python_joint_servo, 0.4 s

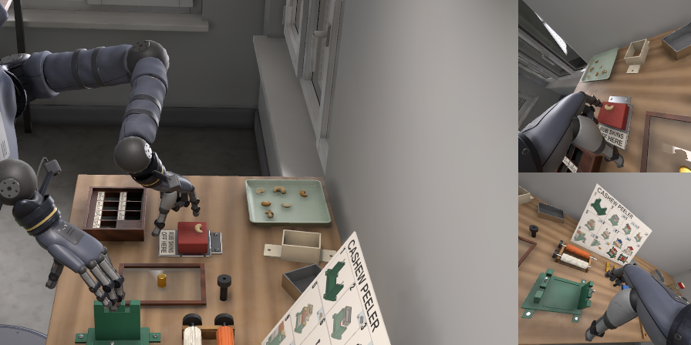R joints 63 70 -27 107 73 -96 25, 503 -404 215, 0 0 -100, 100 0 0, 96, tips 15 -12 123, 21 106 124, 4 106 125, -13 107 122, -28 104 102. L joints 107 5 -106 89 84 -105 139, 527 22 84, 0 0 -100, -51 -86 0, 69, tips 15 11 123, 15 -103 124, 6 -44 74, -10 -40 67, -21 -39 60. Torso joints 553. Base. Camera 988 -1451 1121, -17 85 -51, 97 23 6
right.servo_j([1.104, 1.226, -0.466, 1.873, 1.278, -1.678, 0.439])
right.gripper.move(0.096)
right.move_thumb(0.015, -0.012, 0.123)
right.move_index(0.021, 0.106, 0.124)
right.move_middle(0.004, 0.106, 0.125)
right.move_ring(-0.013, 0.107, 0.122)
right.move_little(-0.028, 0.104, 0.102)
left.servo_j([1.870, 0.085, -1.850, 1.554, 1.462, -1.829, 2.422])
left.gripper.move(0.069)
left.move_thumb(0.015, 0.011, 0.123)
left.move_index(0.015, -0.103, 0.124)
left.move_middle(0.006, -0.044, 0.074)
left.move_ring(-0.010, -0.040, 0.067)
left.move_little(-0.021, -0.039, 0.060)
torso.move(0.553)
base.move(0.000, 0.000, 0.000)

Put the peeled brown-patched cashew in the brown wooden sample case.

left.servo_j([1.878, 0.165, -1.865, 1.644, 1.382, -1.752, 2.296])
left.gripper.move(0.040)
left.move_thumb(0.015, -0.007, 0.121)
left.move_index(0.016, -0.076, 0.108)
left.move_middle(0.006, -0.043, 0.074)
left.move_little(-0.020, -0.039, 0.060)
